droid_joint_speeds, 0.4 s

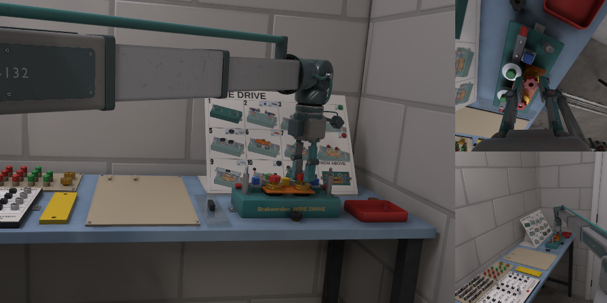R joints 52 91 210 210 0 -91 -166, 586 -697 90, 0 0 -100, -92 -40 0, 29. Torso joints 679. Base. Camera -416 -306 331, 96 -20 -19, -19 -98 6

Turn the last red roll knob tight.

[0.00, 0.00, 0.000, 0.000, 0.00, 0.00, 0.82, 1.00, 0.000, 0.000, 0.000, 0.000]
